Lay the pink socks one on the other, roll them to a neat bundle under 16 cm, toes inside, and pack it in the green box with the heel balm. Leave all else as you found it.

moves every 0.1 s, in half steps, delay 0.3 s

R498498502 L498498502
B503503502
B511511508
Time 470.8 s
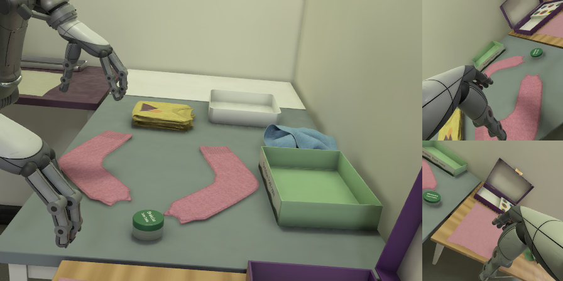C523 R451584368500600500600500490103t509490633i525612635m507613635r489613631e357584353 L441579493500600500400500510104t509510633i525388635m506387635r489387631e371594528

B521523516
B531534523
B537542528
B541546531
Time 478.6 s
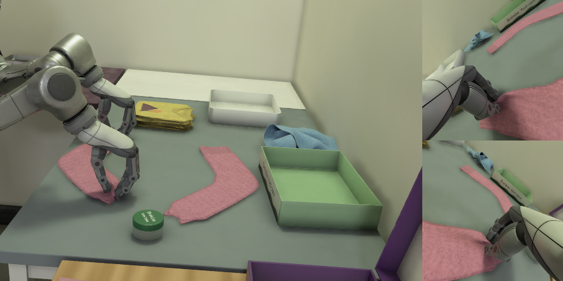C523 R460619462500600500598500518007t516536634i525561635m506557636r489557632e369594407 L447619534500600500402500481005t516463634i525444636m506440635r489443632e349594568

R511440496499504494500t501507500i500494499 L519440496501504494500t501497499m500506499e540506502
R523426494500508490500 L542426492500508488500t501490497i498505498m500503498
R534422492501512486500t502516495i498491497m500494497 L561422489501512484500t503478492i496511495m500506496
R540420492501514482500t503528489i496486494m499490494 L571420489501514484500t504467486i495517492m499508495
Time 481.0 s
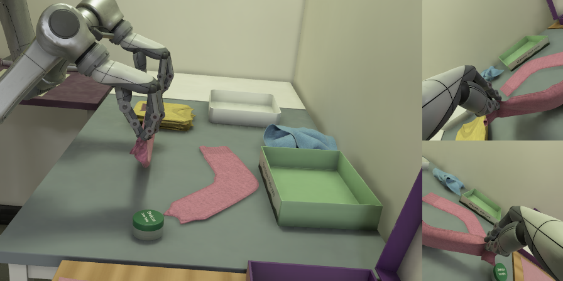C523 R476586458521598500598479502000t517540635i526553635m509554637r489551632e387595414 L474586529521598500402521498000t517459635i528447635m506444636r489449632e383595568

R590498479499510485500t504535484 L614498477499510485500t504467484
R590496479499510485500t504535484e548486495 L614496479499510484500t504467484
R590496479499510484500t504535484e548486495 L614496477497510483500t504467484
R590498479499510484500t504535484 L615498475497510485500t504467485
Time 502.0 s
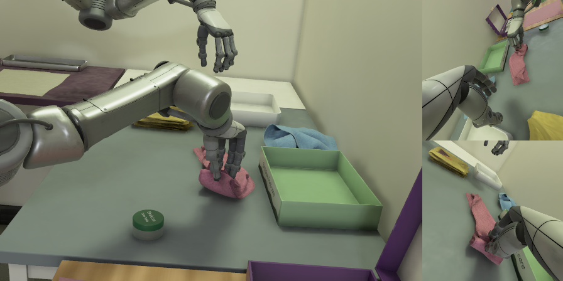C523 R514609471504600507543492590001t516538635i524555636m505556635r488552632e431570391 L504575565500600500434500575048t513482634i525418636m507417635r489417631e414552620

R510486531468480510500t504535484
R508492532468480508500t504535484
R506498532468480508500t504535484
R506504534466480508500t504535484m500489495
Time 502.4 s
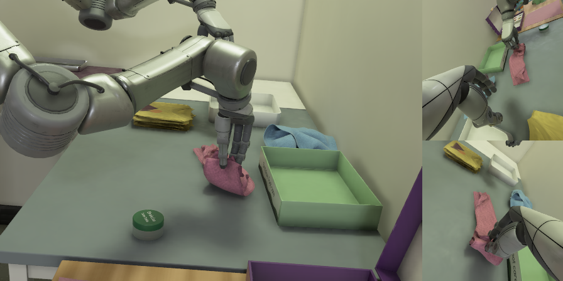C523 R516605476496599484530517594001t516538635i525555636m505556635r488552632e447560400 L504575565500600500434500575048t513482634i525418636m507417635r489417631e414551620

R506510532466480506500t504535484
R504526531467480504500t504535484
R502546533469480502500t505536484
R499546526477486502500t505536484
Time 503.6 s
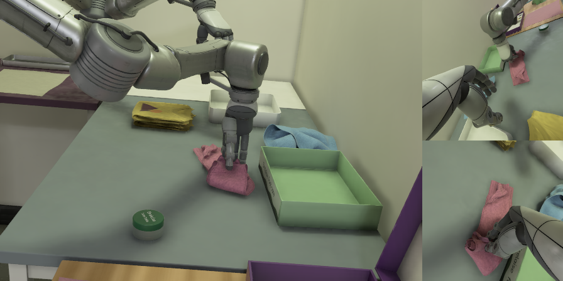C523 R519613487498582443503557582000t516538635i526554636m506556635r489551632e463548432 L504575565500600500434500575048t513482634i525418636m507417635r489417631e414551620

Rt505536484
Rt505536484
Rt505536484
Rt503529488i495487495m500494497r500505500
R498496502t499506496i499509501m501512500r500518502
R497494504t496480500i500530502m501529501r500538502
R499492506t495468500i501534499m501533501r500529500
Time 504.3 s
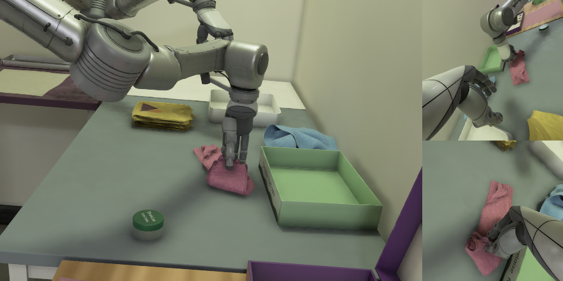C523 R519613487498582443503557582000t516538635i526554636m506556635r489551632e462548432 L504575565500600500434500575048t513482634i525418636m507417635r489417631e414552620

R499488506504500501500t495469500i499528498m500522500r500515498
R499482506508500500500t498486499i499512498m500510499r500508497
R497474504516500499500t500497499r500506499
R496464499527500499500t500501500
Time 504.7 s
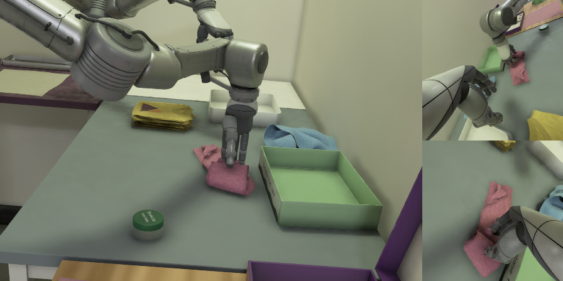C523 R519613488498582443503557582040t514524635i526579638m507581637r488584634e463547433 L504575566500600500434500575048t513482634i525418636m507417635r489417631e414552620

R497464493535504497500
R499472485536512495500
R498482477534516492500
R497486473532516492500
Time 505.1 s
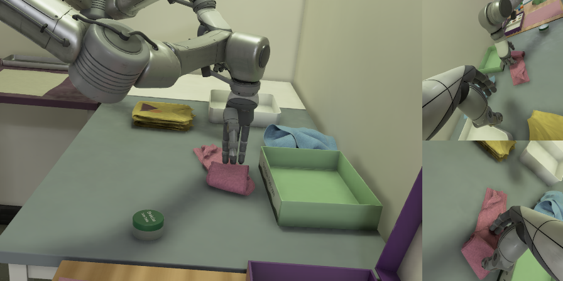C523 R519608490498588452503548588065t512510634i525591636m507591636r488591632e462548428 L504575566500600500434500575048t513482634i525418636m507417635r489417631e414552620

R496490471532516492500
R496492471532516492500
R497494471532516492500
R497496471532516492500
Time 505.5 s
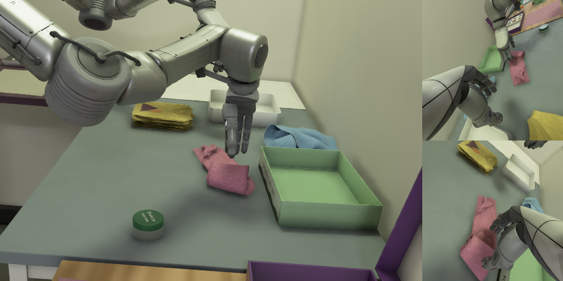C523 R519604487500597475513525596064t512511634i525591636m507591636r488592632e457554414 L504575565500600500434500575048t513482634i525418636m507417635r489417631e414552620

R496498471532516492500
R496502471534516492500
R496504471532516492500
R495506473532518492500
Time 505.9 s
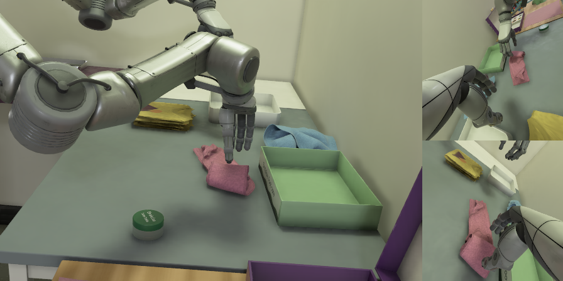C523 R519603483504600497525502597064t512511634i525591636m507591636r488592632e447561402 L504575565500600500434500575048t513482634i525418636m507417635r489417631e414552620

R495506473532516492500
R495508473532516492500
R496506479525512495500
hold
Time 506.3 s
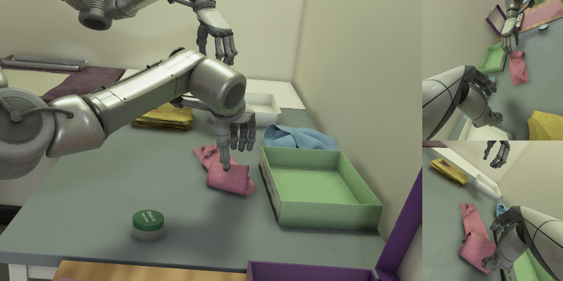C523 R518603478511598519536478591064t512511634i525591636m507591636r488592632e435569395 L504575565500600500434500575048t513482634i525418636m507417635r489417631e414552620

R498498498502502498500
hold
hold
R498502500
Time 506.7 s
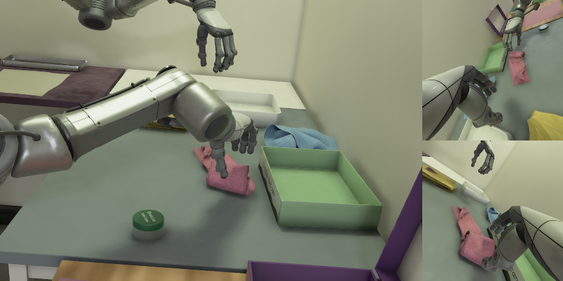C523 R518604475517593534542462583064t512511634i525591636m507591636r488592632e426574392 L504575565500600500434500575048t513482634i525418636m507417635r489417631e414551620

R498514500t501504500i500496500m500496500r500496500
R498530500t501505500i500495500m500495500r500495500
R496544501500498500500t501505500m500495500r500495500
R497550504t501504500i500495500m500495500r500495500
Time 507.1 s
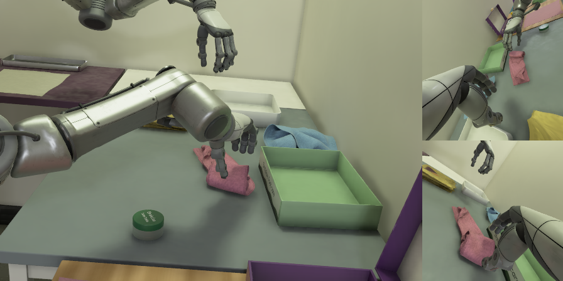C523 R518604475517593534542462583064t512511634i525591636m507591636r488592632e426574392 L504575565500600500434500575048t513482634i525418636m507417635r489417631e414552620

R499540506500498500500t501504500i500495500m500494500r500495500
R499524506t501504500i500495500m500494500r500495500
R501510504t501504500i500495500m500494500r500495500
R500504502t501504500i500495500m500494500r500494500
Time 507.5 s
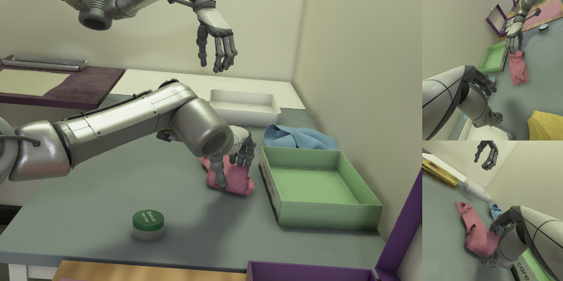C523 R518613475517593534541462583053t513516634i525586636m507585636r488586632e425575394 L504575565500600500434500575048t513482634i525418636m507417635r489417631e414552620

R500504502t501503500i500495500m500494500r500494500
R500504502t500503501i500495500m500494500r500494500
R499504504t500503501i500494500m500494500r500494500
R499504504t500503501i500494500m500494500r500494500
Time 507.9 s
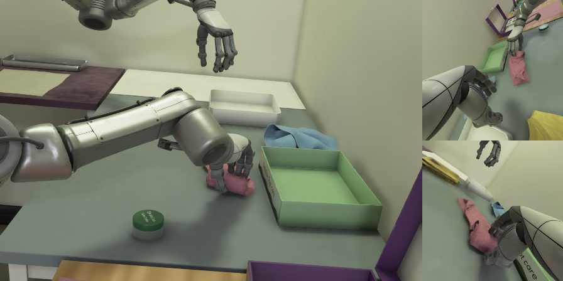C523 R518616476516593534541462583041t514521634i525579636m507578636r488579632e426576395 L504575565500600500434500575048t513482634i525418636m507417635r489417631e414551620

R499504504t501505500i500494500m500494500r500494500
R499504504t501505500i500494500m500494500r500494500
R499504504t501505500i500494500m500494500r500494500
R499504504t501505500i500494500m500493499r500494500
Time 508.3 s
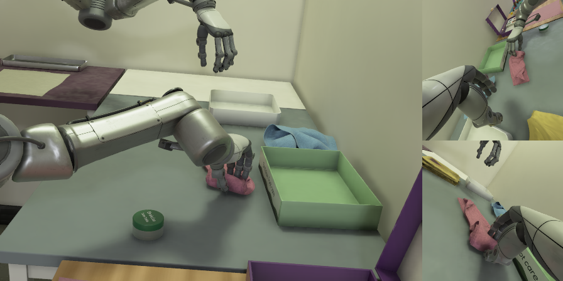C523 R519617477516593534541463583029t515526634i525573636m507570636r488571632e426576396 L504575565500600500434500575048t513482634i525418636m507417635r489417631e414552620

R499504504t501505500i500493499m500493499r500494499
R499504504t501505500i500493499m500493499r500494499
Rt501506499i500493499m500494499r500494500
R500504502t501507500i500494500m500493499r500495500
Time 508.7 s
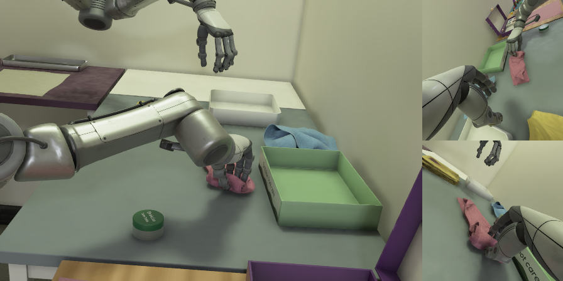C523 R519617478516593534541462583017t515532634i525566636m507564636r488564632e426576397 L504575565500600500434500575048t513482634i525418636m507417635r489417631e414552620

R499504504t500502499i500493499m500498499r500495500
Ri499492499r500494500
R497504504t501505499m499497499
R499504504t502518496i498492497m499494498
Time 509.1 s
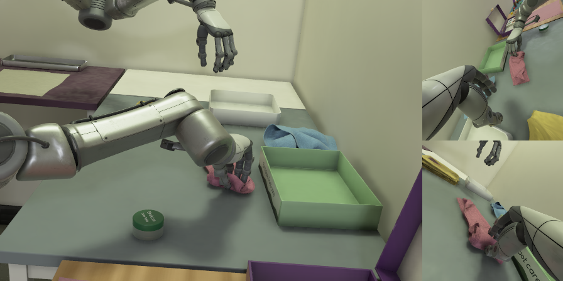C523 R520617479517593534541462583011t516533635i525562636m507560636r488557632e427576397 L504575565500600500434500575048t513482634i525418636m507417635r489417631e414552620

Rt504530490i497486493m499491496
R499504504t505538485i496482491m499489495
R499500506496496501500t505536485
R500494510491492504500t504535486r501493496
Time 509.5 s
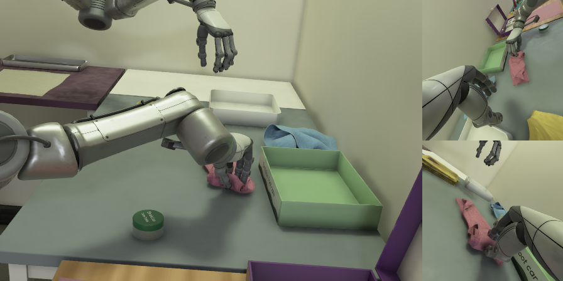C523 R520617479517593534541462583009t515532635i525558636m506558636r488553632e427576398 L504575565500600500434500575048t513482634i525418636m507417635r489417631e414552620

R501482515482486507500t504535485
R501468516476482510500t504536485
R501458518471478511500t505536485r500495498
R498456520471476511500t504536485
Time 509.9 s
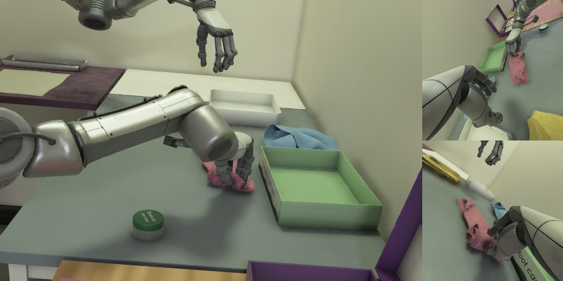C523 R520616481515594532539465585007t516535635i527557636m505558636r488554633e429575399 L504575565500600500434500575048t513482634i525418636m507417635r489417631e414552620

R496462522470476508500t505536485i494482492m500489495
R495468524470478506500t505536485
R495474526469478504500t505537485
R493476527469478504500t505537484
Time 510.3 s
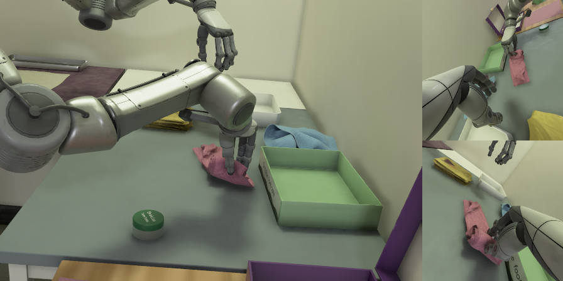C523 R520610484505599515528484595006t516535635i527557636m505557636r489552632e442566401 L504575565500600500434500575048t513482634i525418636m507417635r489417631e414551620

R490480529471476504500t505537484m501489494
R490482529471476504500t505537484
R488488528469478502500t505537485r500495498
R486494530470478498500t505538485
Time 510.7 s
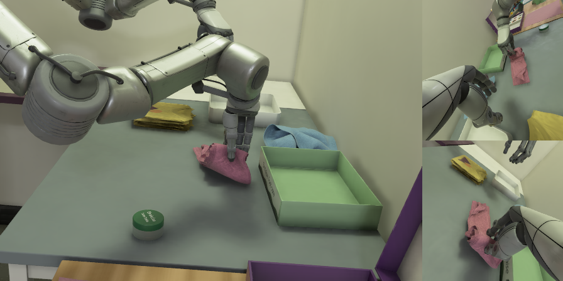C523 R519605488500600494513506599006t516534635i528556635m505557636r489552632e453556409 L504575565500600500434500575048t513482634i525418636m507417635r489417631e414551620

R482500529470478498500t505538485m498489495
R483504527470478496500t505538485i493483493
R482512529470476496500t505538484m498488495
R480522529470478496500t505538484i494481492
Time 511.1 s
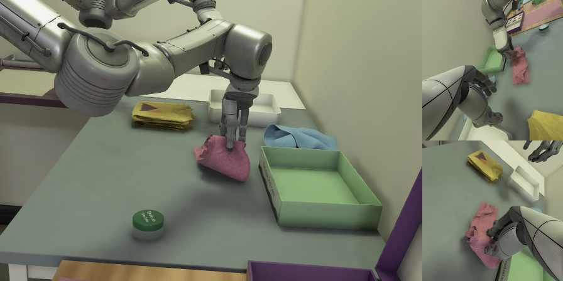C523 R517603494501596473497527596006t516534635i528555635m508557636r488551632e461549420 L504575566500600500434500575048t513482634i525418636m507417635r489417631e414551620

R480538529473480495500t505538484i499478491
R481548525475482493500t505538484
R485536513485488495500t505539484m500488494
Rt505539484
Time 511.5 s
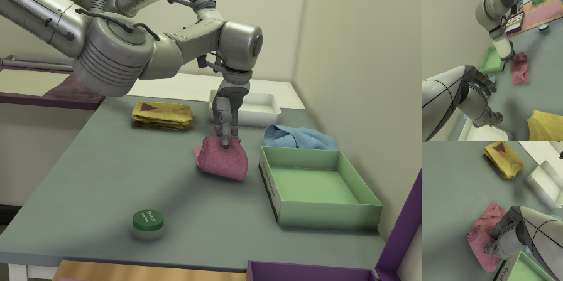C523 R514605499509588454483547587005t516535636i523558637m505555636r489550631e464545432 L504575566500600500434500575048t513482634i525418636m507417635r489417631e414551620

Rt505539484
Rt505539484
Rt505539484
Rt505539484
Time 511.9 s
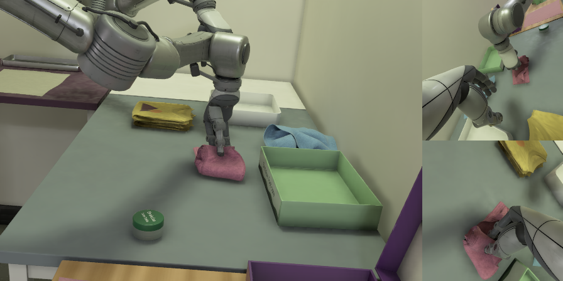C523 R512612502516582445477558578005t516534636i525556636m505556636r489550631e463546440 L504575566500600500434500575048t513482634i525418636m507417635r489417631e414551620

R498498500t504533487i496484494m501492496r500502500
R496496501t500510496i500509501m502512500r500515502
R495494503t496481499i501530501m501529501r500534502
R495492505t495468499i501537500m500532500r500536501
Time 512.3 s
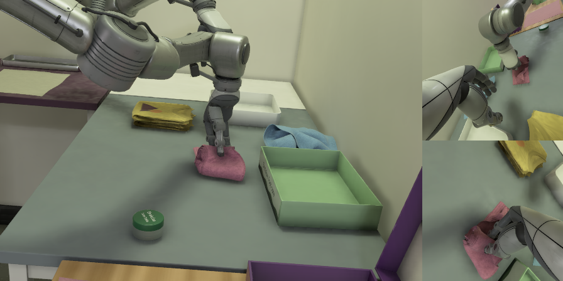C523 R512612502516582445477557579005t516535636i525556636m505556636r489550631e463546440 L504575565500600500434500575048t513482634i525418636m507417635r489417631e414552620

R497488507504500501500t495466499i500526498m500523499r501525499
R495482507507500503500t498484498i500514497m500515498
R495474503517500505500i500504498r500509498
R496464497529500508500t500501500
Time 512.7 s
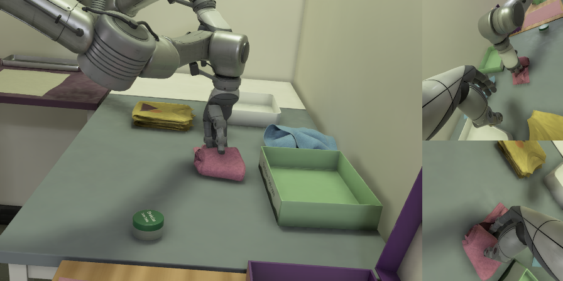C523 R512611503516582445477557579045t514521635i525583638m507581637r488581634e463545441 L504575565500600500434500575048t513482634i525418636m507417635r489417631e414552620

R502462490535502509500
R503470482537504509500r500501500
R505480476537506509500
R505484473537508509500
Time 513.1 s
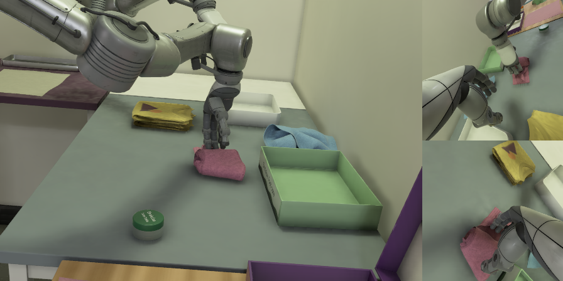C523 R512607505513588455475547585075t511505633i525596635m507596635r489596631e464546436 L504575566500600500434500575048t513482634i525418636m507417635r489417631e414552620

R508486469537508509500
R508490467537508507500
R508494467537508507500
R506496469537508507500
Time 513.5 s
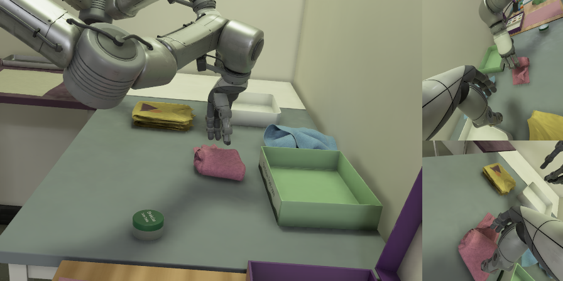C523 R513602502506598479477522595074t511506634i525596635m507596635r489597631e461549424 L504575565500600500434500575048t513482634i525418636m507417635r489417631e414552620

R506500469537508509500
R508504469537506507500
R508506467537508507500
R508508467537508507500
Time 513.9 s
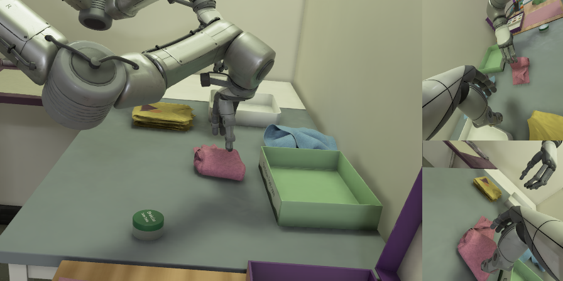C523 R514601497501600505482495598074t511506634i525596635m507596635r489597631e456555413 L504575565500600500434500575048t513482634i525418636m507417635r489417631e414552620

R505506474529506506500
hold
hold
R498498502500500500500
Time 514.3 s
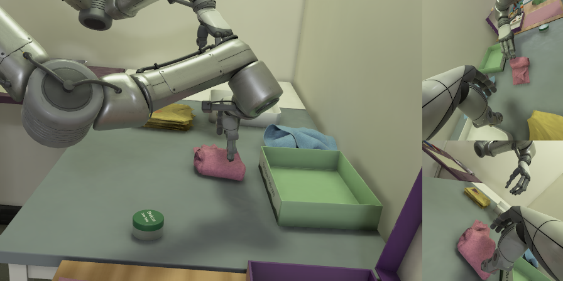C523 R516602492497595531488469594074t511506634i525596635m507596635r489597631e450560408 L504575565500600500434500575048t513482634i525418636m507417635r489417631e414552620

hold
R496508499500498500500t501503500i500496500m500496500r500496500
R494526501500496500500t501505500i500495500m500495500r500495500
R491542504500492502500t501505500i500495500m500495500r500495500
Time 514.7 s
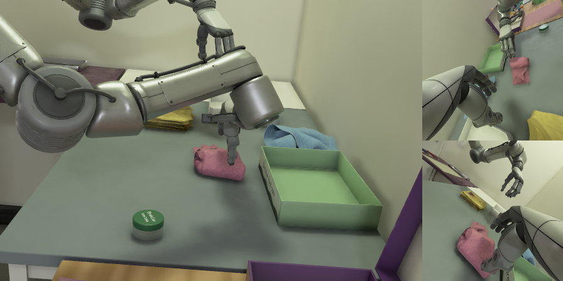C523 R517602491496593537489462592074t511506634i525596635m507596635r489597631e448562407 L504575565500600500434500575048t513482634i525418636m507417635r489417631e414552620

R491554506500490502500t501505500i500495500m500495500r500495500
R490550508498490500500t501504500i500495500m500495500r500495500
R490536508t501504500i500495500m500495500r500495500
R495518507t501504500i500495500m500495500r500495500
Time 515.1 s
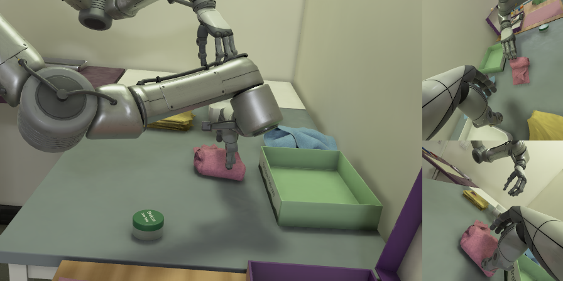C523 R516607491494593537487462592065t512510634i525592635m507592635r489592631e448563410 L504575565500600500434500575048t513482634i525418636m507417635r489417631e414552620

R495508503500498500500t501504500i500495500m500495500r500495500
R498502502t501504500i500495500m500495500r500495500
R498502502t501504500i500495500m500495500r500495500
R497502504t501504500i500495500m500495500r500495500
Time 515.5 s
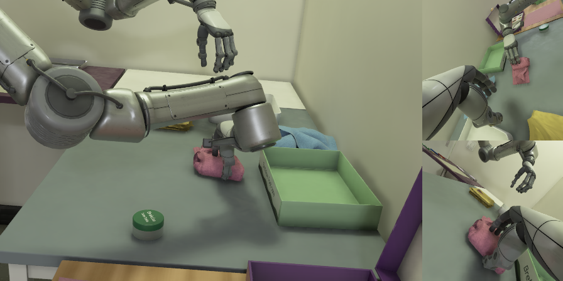C523 R514616493493593537483463591055t513515634i525585635m506586635r489586631e449563415 L504575565500600500434500575048t513482634i525418636m507417635r489417631e414551620

R495502503i500495500m500495500r500495500
R495502503t500503501i500495500m500495500r500495500
R497502504t500503501i500495500m500495500r500495500
R497504504t501504501i500495500m500494500r500495500
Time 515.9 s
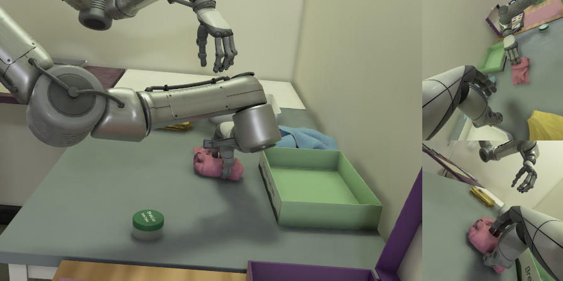C523 R514616494492593536482463591044t514520634i525580635m506580635r489580631e449563416 L504575565500600500434500575048t513482634i525418636m507417635r489417631e414552620

R497504504t501505500i500495500m500494500r500495500
R495504503t501505500i500495500m500494500r500495500
R495504505t501505500i500494500m500494500r500495500
R497504506t501505500i500494500m500493499r500495500
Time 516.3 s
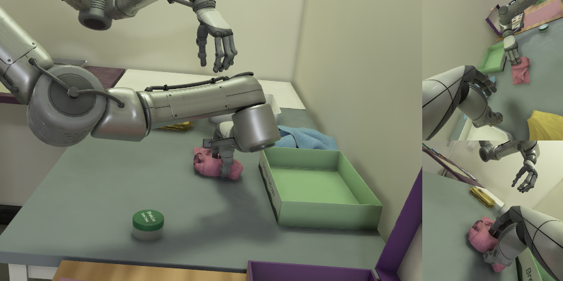C523 R514616495492593536482463591034t514524634i525574636m506574636r489573631e450563416 L504575565500600500434500575048t513482634i525418636m507417635r489417631e414551620

R497504504t501506500i500493500m500493499r500495500
R497504504t501506500i500493500m500493499r500495500
R495506503t500502499i500492499m500493499r500495500
R495506503i499491499m500498499r500495500
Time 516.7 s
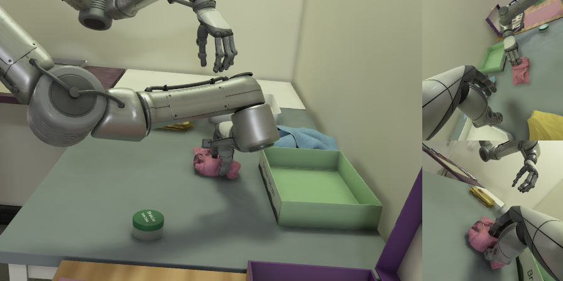C523 R514617496492593536482463591025t515528635i525569636m507569636r489567631e449563417 L504575565500600500434500575048t513482634i525418636m507417635r489417631e414552620

R495506503t501505499i499496499m500498499r500494500
Rt502517497i498491497m499495498
R495506503t503529492i497486494m499492497
R497506504t504535487i497481492m499490496
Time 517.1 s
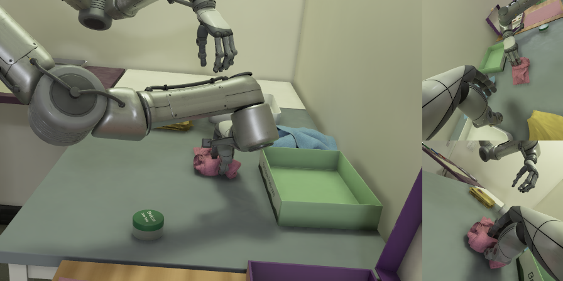C523 R514617497492593537482462591021t515527635i526564637m507565636r489561632e449564418 L504575565500600500434500575048t513482634i525418636m507417635r489417631e414552620

Rt504532487m500490496
R498506502t503530488
R496504501t503530488i496481492r500493497
R495498507494500499500t503531488m499490496
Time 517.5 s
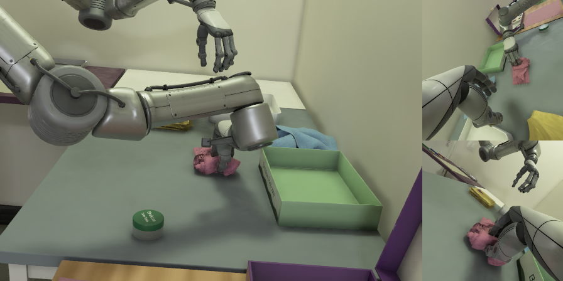C523 R513617498492593537482462591012t516534634i525562636m506563635r489559632e449564418 L504575565500600500434500575048t513482634i525418636m507417635r489417631e414552620

R493484515484500497500t503531488i496480492
R492468523473498493500t504531487
R490452529467498492500t504532487i498480492m500491496
R490444533463496491500t504532487
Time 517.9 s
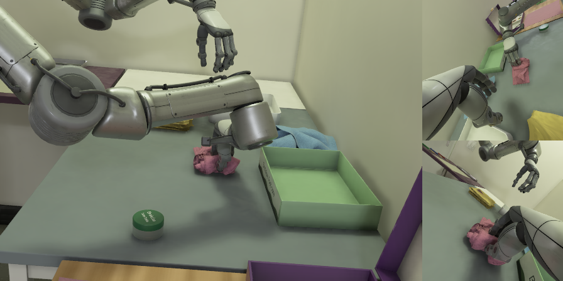C523 R513616499492593536482464591010t516535634i524561636m506562635r489557632e450564418 L504575565500600500434500575048t513482634i525418636m507417635r489417631e414552620

R489450537463496493500t504532487
R486460540463496493500t504533487i497481492m500491497
R486464542463498491500t504534487
R486470542461496488500t504534486m499491496
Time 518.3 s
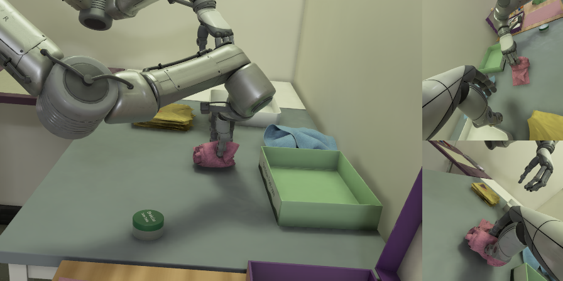C523 R512609503497599515479485597009t516534634i524559636m506560634r489556631e454559419 L504575566500600500434500575048t513482634i525418636m507417635r489417631e414551620

R485478544461496488500t504535486i495482492m499490496
R485490544461496490500t504536486i495482492
R483498546463496491500t504536486
R483508544465496489500t504536486i500480492
